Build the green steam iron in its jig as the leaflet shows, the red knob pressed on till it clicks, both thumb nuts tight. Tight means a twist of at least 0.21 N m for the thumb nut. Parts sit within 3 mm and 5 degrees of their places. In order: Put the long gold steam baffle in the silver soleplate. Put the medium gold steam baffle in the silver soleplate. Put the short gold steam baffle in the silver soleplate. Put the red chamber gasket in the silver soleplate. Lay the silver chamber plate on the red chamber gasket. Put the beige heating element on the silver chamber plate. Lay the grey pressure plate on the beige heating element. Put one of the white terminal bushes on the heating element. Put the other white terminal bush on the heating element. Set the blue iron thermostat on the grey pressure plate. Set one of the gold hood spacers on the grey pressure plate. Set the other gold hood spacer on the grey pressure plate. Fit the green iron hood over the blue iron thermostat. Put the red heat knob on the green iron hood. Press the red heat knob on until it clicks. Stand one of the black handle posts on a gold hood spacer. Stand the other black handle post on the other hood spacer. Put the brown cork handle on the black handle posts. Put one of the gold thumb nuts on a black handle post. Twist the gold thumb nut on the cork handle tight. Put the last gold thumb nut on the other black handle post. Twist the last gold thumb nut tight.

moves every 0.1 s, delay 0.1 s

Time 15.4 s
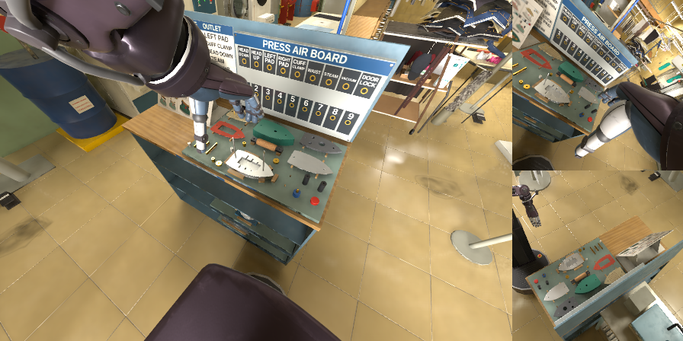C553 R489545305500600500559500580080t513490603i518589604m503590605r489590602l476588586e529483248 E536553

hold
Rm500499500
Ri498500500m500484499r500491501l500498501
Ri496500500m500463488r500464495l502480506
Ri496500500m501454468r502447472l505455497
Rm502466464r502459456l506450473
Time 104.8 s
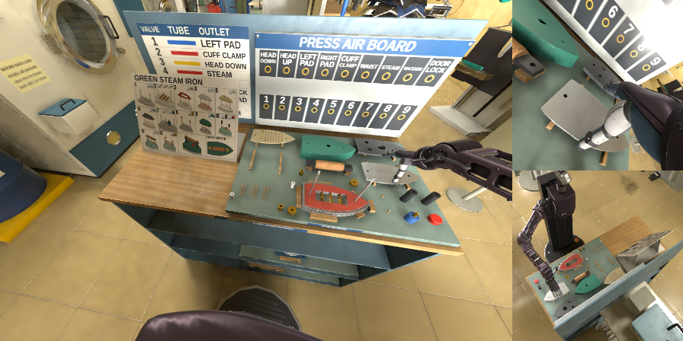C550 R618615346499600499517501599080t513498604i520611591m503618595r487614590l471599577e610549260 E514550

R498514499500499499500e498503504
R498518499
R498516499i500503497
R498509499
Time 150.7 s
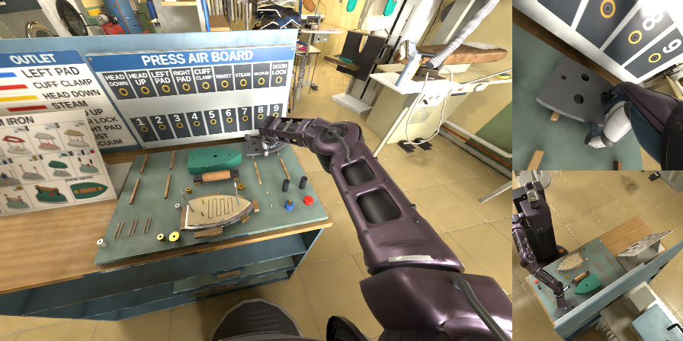C547 R512625392499600494511507599016t513519590i514560591m505536560r491533553l482533548e543556316 E494547

R498496497t504523490m500500497r500500498
R498490497r500500498l500500498
R498482497r500500498l500500498
R499475498m500500498r500500498
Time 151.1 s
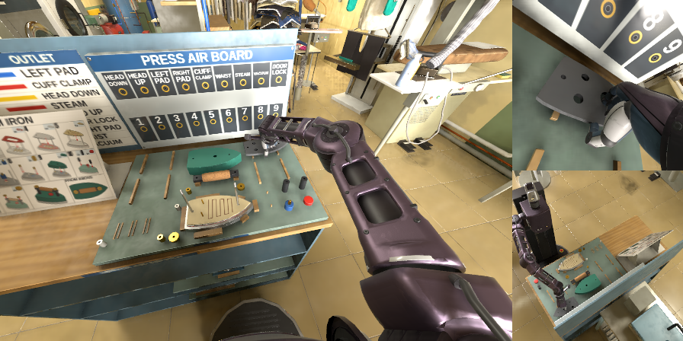C547 R512623391499600493511507599015t513520590i514560592m505537557r492533551l482533546e544554316 E494547

R500473499i505476485m500500498r500501498l500501498
R500475499
R500484499t503519492i506474483m500500498r500501499
hold
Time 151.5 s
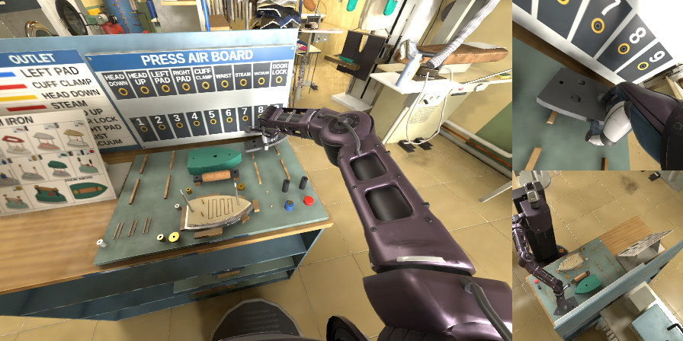C547 R512615391499600492511508599014t514522589i515561593m505537555r492534549l482534544e545549315 E494547

hold
Rm500501499r500501499l500501499
hold
R499496498502500500500
hold
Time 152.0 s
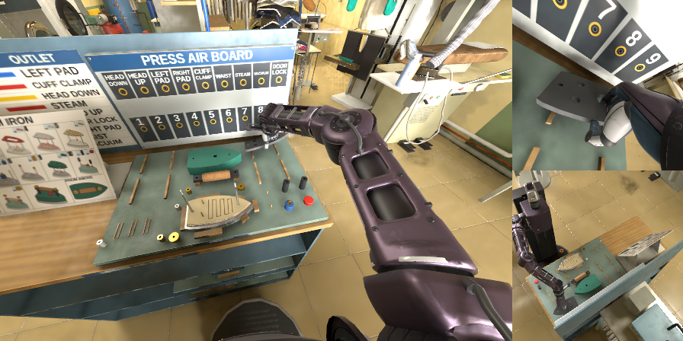C547 R512615391499600492511508599015t514521589i514560593m505538553r492535548l482535543e545549315 E494547

hold
R495486493r500501499
R490476486502500501500
R481471472504500503500
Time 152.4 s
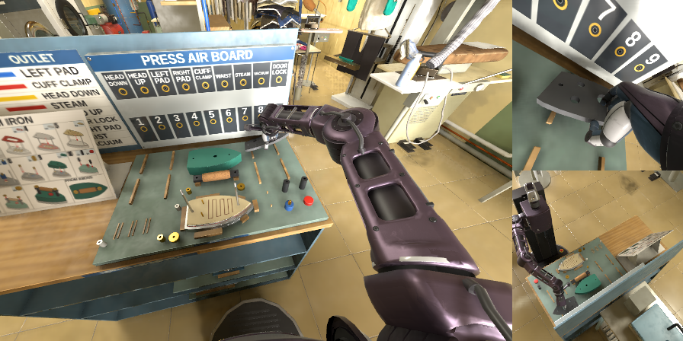C547 R511613389499600493511507599015t514521589i514560593m505538553r492536547l482535543e547546315 E494547

R474474460505500505500
R468476452505499506500
R467477451505499506500
R467479450505499506500
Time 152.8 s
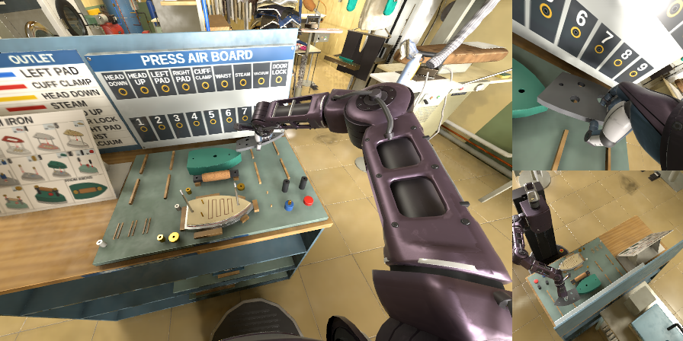C547 R501604375493600499510502599015t515521589i514560593m505538553r492536547l482535543e552534312 E494547

R467479451505499506500
R467479451505499506500
R466478451505499506500
R467479450504499506500t501520493i506476482
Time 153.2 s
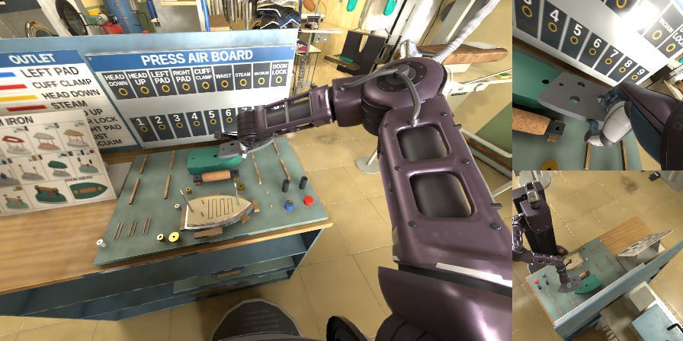C547 R488597357485599505509497600015t515521589i514560593m505538553r492536547l482535543e551527310 E494547

R467479451504499506500
R467479451505499506500
R467479452505499506500
R468480453505498506500e471481492
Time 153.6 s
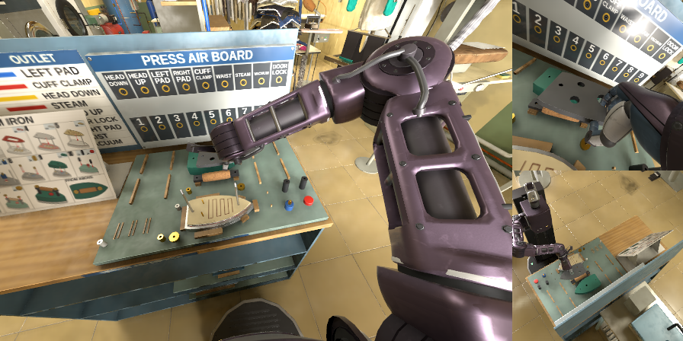C547 R476590339478597510508492599015t514521590i514560593m505538553r492536547l482535543e545521309 E494547

R470482457504499506500e468477489
R479491469503499504500e475485492
R489499483502500502500e485496497
R497502493e493502500
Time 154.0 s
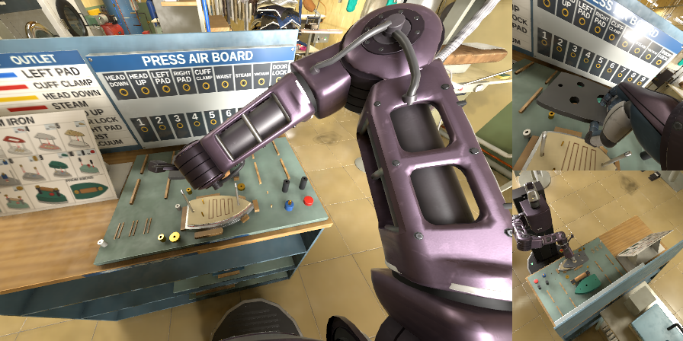C547 R466586325472595514508488599015t513521590i514559593m505538553r492536547l482535543e536516307 E494547

R500500498e498501500
Re500499499
hold
hold
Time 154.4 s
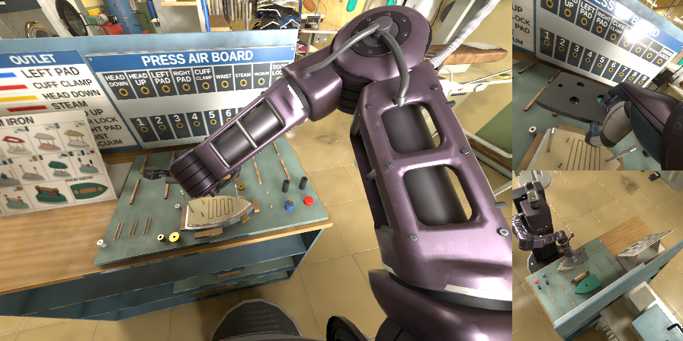C547 R465587324471595514508488599015t513521590i514559593m505538553r492536547l482535543e535517306 E494547

hold
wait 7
R501497498
hold
hold
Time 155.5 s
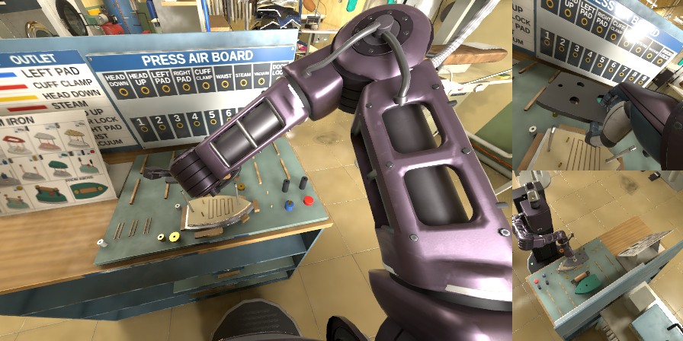C547 R466587324471595514508488599015t513521590i514559593m505538553r492536547l482535543e535517307 E494547

hold
R505497489501499501500e499491494
R510498479e499485491
R514499471501499502500e498482488
R515500470t502521494i506476481e495480486
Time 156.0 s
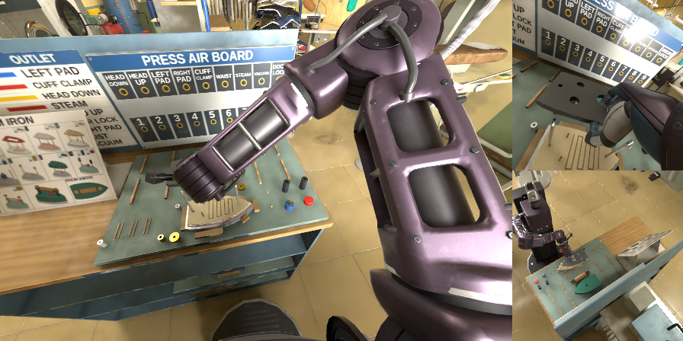C547 R468587319470595513507488599015t513521590i514559593m505538553r492536547l482535543e535512304 E494547

R513503476501499501500e495487490
R508506484e495496497
R504505493t503522492e497502501
R501501497e498501500
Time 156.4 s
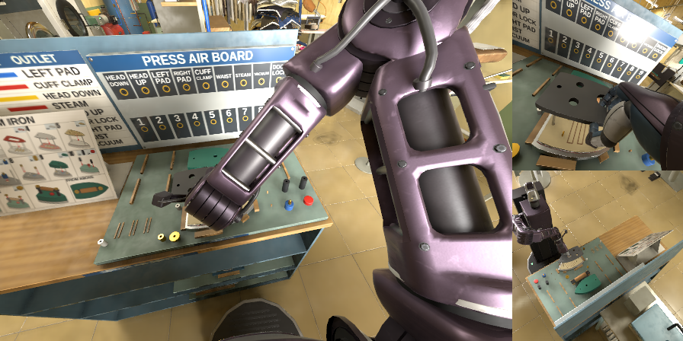C547 R472590312469594514506488599016t512520591i514559593m505538553r492536546l482535543e533510303 E494547

Re500499499
hold
hold
hold
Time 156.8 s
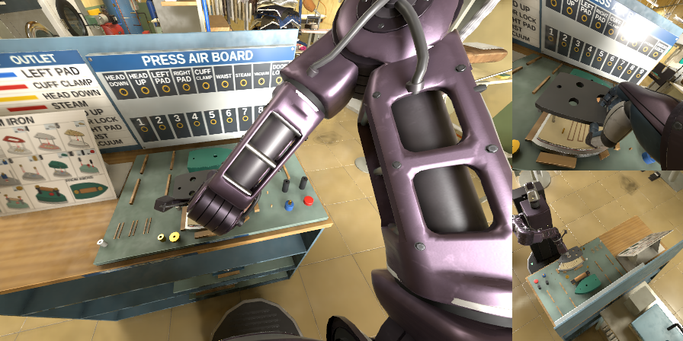C547 R472590311469594513506488599016t512520591i514559593m505538553r492536546l482535543e532510302 E494547

hold
R500496499498501501500
R500496500495502502500
hold
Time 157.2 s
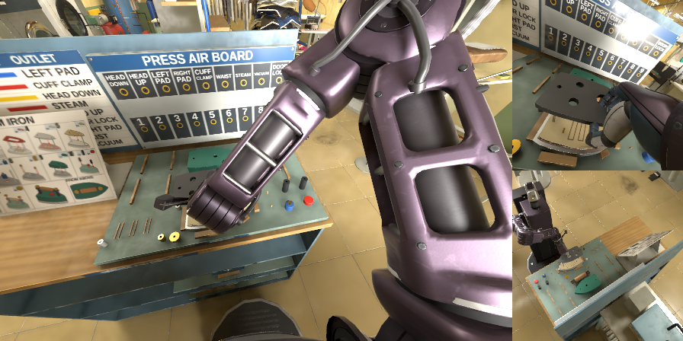C547 R472590311469594510507492599016t512520591i514559593m505538553r492536546l482535543e534510303 E494547

hold
R500497498501500501500
hold
hold
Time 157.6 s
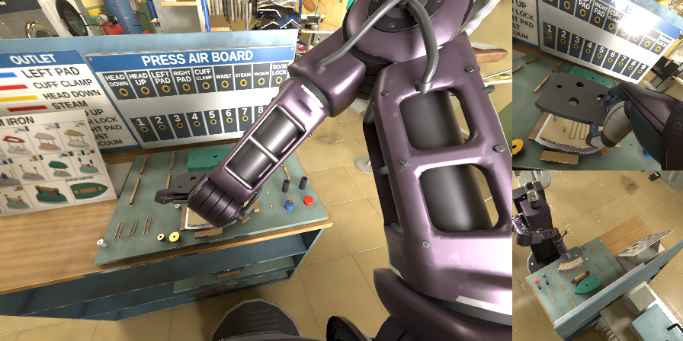C547 R472590312468594509508493599016t512520591i514559593m505538553r492536546l482535543e535510303 E494547

hold
R500500499
R500503498
R500505498
R499505498
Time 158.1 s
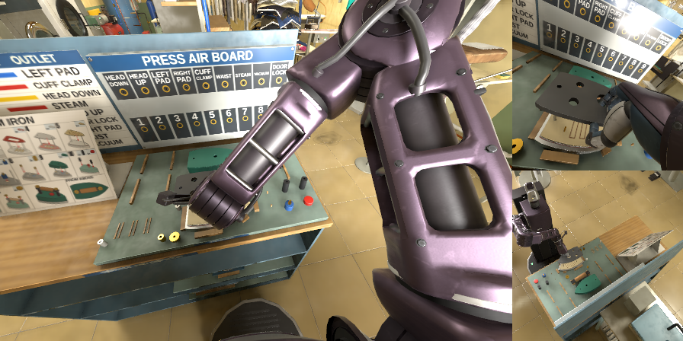C547 R472592312468594509508493599016t512520591i514558593m505538553r492536546l482535543e534512304 E494547

R500503499
hold
hold
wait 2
R500508498t505522492
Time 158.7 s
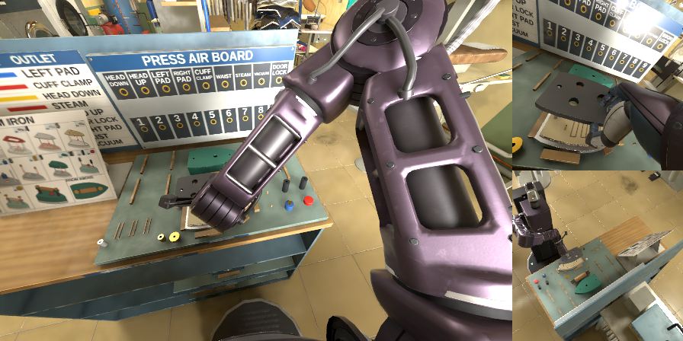C547 R472593312468594509508493599016t512520591i514558593m505538553r492536546l482535543e534513304 E494547

R500520498e489516507
R500533498e485526512
R500538499e484531512
R500537498e486532512
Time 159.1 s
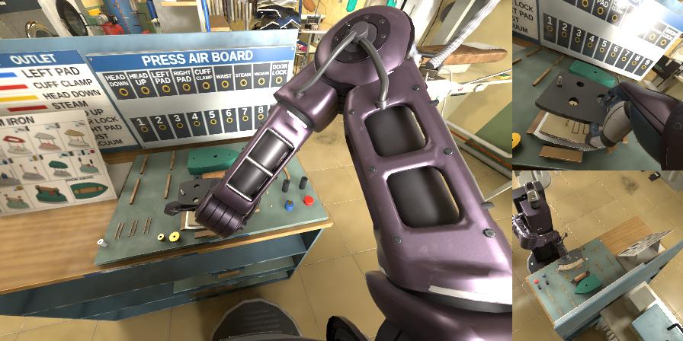C547 R472603312468594509508493599016t513520591i514558593m505538553r492536546l482535543e529522309 E494547

R500532498e488529509
R500522498e494523507
R501513498e499518505
R501504498
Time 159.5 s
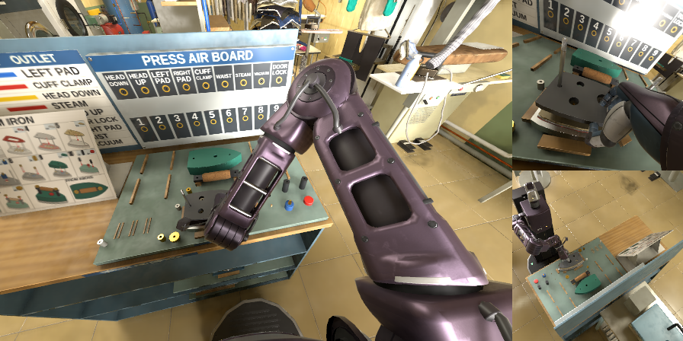C547 R472615312468594509508494599016t513520591i514558593m505538553r492536546l482535543e526532312 E494547

hold
hold
hold
R500499498500500500500t502512497i503486492
R500500498t500499500i500499500
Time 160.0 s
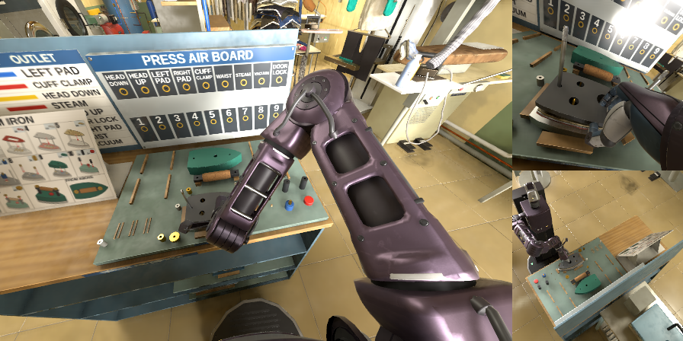C547 R472616311468594509508494599016t513520591i514558593m505538553r492536547l482535543e526533312 E494547

R500499499t500498500i500502500
R500496499t499496500i500503498
Rt499495499i500506498m500499502r500500501l500500501
R500496498t499495500m500499506r500498505l500499504
